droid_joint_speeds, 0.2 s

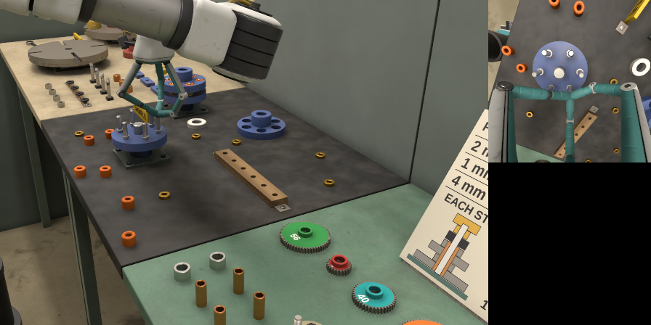R joints 67 29 -82 121 70 -97 106, 448 -10 79, -1 0 -100, 96 -28 0, 0, tips 0 -4 167, 6 4 167, -5 4 168. Torso joints 436. Base. Camera -199 -910 524, 64 63 -44, 70 -71 1

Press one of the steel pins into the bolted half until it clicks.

[-0.11, -0.01, -0.09, -0.11, -0.16, 0.11, -0.07, 1.00, 0.000, 0.000, 0.000, 0.000, 0.000, 0.000, 0.000, 0.000, 0.000, 0.000, 0.000, 0.000, 0.00]
